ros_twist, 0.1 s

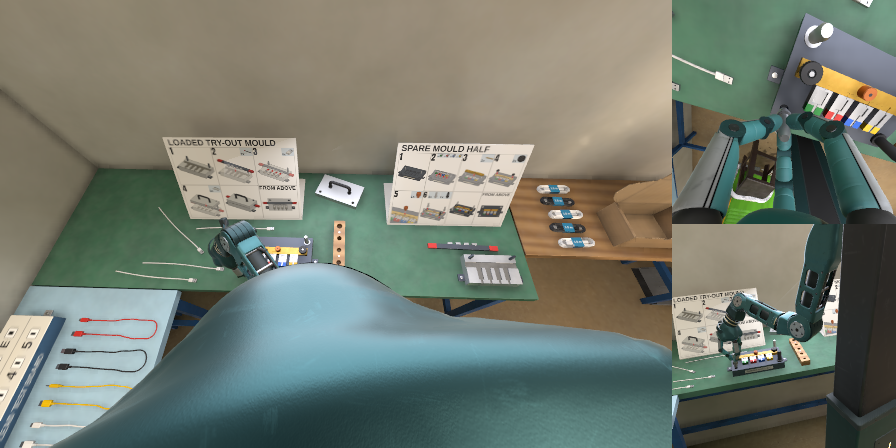R 420 205 83, 0 -1 -100, -43 -90 1, 7, tips 0 -11 151, 10 6 152, -11 6 151. Base. Camera 92 -15 861, 45 -11 -89, -24 -97 0

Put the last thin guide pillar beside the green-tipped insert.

twist: {linear: {x: 0.001, y: -0.001, z: -0.019}, angular: {x: 0.00, y: 0.00, z: 0.00}}
gripper: {position: 0.020}
thumb: {thumb_x: 0.000, thumb_y: 0.000, thumb_z: 0.000}
index: {index_x: 0.000, index_y: 0.000, index_z: 0.000}
middle: {middle_x: 0.000, middle_y: 0.000, middle_z: 0.000}
cmd_vel: {linear: {x: 0.000, y: 0.000}, angular: {z: 0.00}}
